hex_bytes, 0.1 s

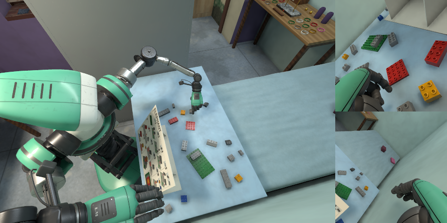R -91 439 13, 19 98 -3, 91 -16 38, 96, tips 15 -12 123, 21 106 124, 4 106 125, -13 107 122, -28 104 102. L 152 918 596, 0 100 -1, 2 1 100, 39, tips 15 -9 125, 15 -84 126, 7 -43 74, -10 -40 66, -21 -39 59. Base. Camera 1697, -2 85 53, 100 3 0

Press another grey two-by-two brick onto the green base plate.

80080080080080080000080080080080080080080080080080080080080080080080282181C7FB7F8811965800800800800800800800800800800800800800800800800800800
